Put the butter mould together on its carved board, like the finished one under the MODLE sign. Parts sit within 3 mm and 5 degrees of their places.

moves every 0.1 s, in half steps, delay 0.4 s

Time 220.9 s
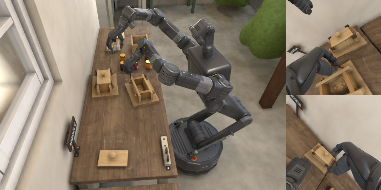C544 R455683551500600500406500465045t515516625i524577625m506576625r490540566l479539559e521664618 L474724541501600500596499529003t515464625i525447626m507444626r490458556l478458551e531678475

hold
hold
L504500497
L504500495
hold
L503498499500498500500
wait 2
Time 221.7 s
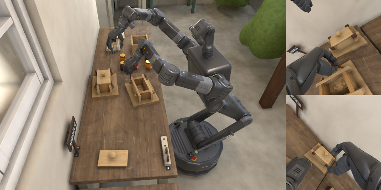C544 R455683551500600500406500465045t515516625i524577625m506576625r490540566l479539559e521664618 L475724540500600500596500529003t515464625i525447626m507445626r490458556l478458551e531678475

R505482507500498500500t500495500i500505500m500506500 L503492499497492501500
R508462515t500489500i500511500m500511500 L503488499496484500500
R513434528499498502500t500489500i500511500m500512500 L502492501496482500500
R514418536499496502500 L502500501496484500500e504490529
R515408538500496500500i500503500 L500506500497488501500t504483495i496511496
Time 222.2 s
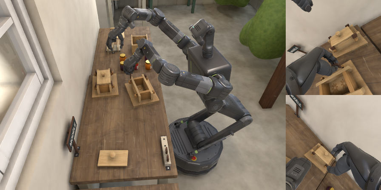C544 R455683551500600500406500465046t515516625i524577625m506577625r490540566l479539559e521664618 L475724540500600500595500530003t515464625i525447626m507445626r490458556l478458551e531678475

R514414536502496501500 L501506498
R511430528 L502506496500500500500
R510452520500498500500
R506476510
hold
